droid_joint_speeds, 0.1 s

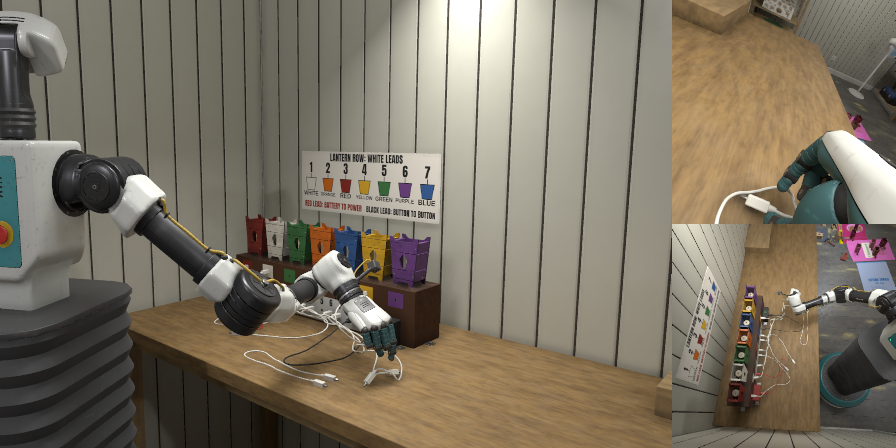R joints 1 49 83 7 -104 129, 299 -660 57, 10 -23 -97, -69 -71 10, 11, tips 15 28 124, 15 66 125, 6 43 74, -10 40 66, -21 39 60. Torso joints 415. Base. Camera -965 -834 530, 97 22 -14, 22 -97 0

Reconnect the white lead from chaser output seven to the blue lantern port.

[0.47, -0.22, -0.49, -0.42, -0.16, -1.27, 0.88, 0.000, 0.000, 0.000, 0.000, 0.000, 0.000, 0.000, 0.000, 0.000, 0.000, 0.000, 0.000, 0.000, 0.000, 0.000, 0.000, 0.000, 0.000, 0.00]
